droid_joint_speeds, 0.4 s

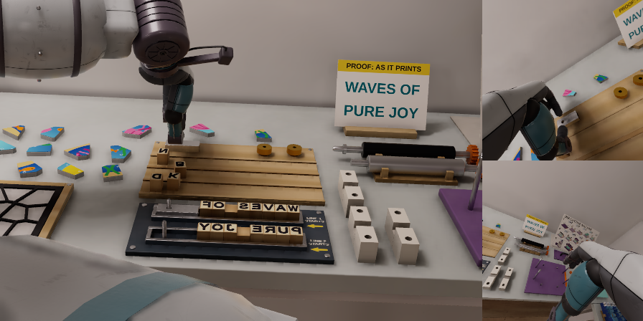R joints 128 63 -62 101 -105 89 -146, 774 -385 313, 0 0 -100, 100 0 0, 119, tips 21 -14 152, 30 130 154, 6 130 155. L joints 126 37 -94 85 54 -77 78, 936 192 38, 0 0 -100, -91 -41 0, 12, tips 24 -35 133, 26 -81 135, 9 -54 92. Torso joints 281. Camera 26 -273 502, 84 32 -45, 37 -93 5

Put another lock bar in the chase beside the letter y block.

[0.00, 0.00, 0.00, 0.00, 0.00, 0.00, 0.00, 0.00, 0.000, 0.000, 0.000, 0.000, 0.000, 0.000, 0.000, 0.000, 0.000, -0.06, -0.02, 0.00, -0.10, -0.02, 0.13, -0.12, 0.90, 0.000, 0.000, 0.000, 0.000, 0.000, 0.000, 0.000, 0.000, 0.000, 0.000]
